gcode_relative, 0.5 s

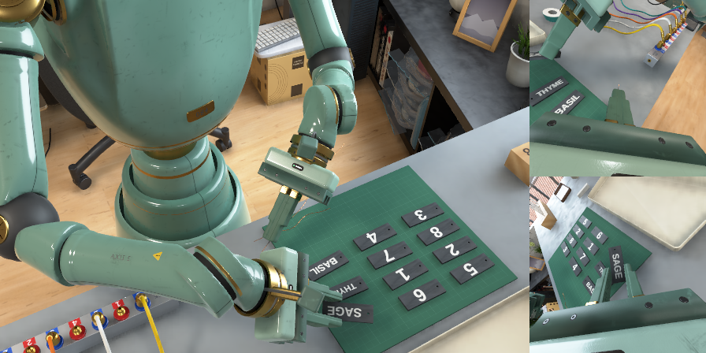R 593 -86 52, 30 67 -67, 70 -64 -32, 24. L 441 -66 49, 28 -76 -58, -94 -34 0, 0. Camera 840 -399 744, -53 42 -74, 62 78 0

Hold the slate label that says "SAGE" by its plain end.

T1 G91 G1 X-35.4 Y-5.7 Z15.6 A6.7 B13.5 C-12.9 S0.0
T2 G91 G1 X8.0 Y4.5 Z13.1 A0.0 B0.1 C-4.8 S0.0
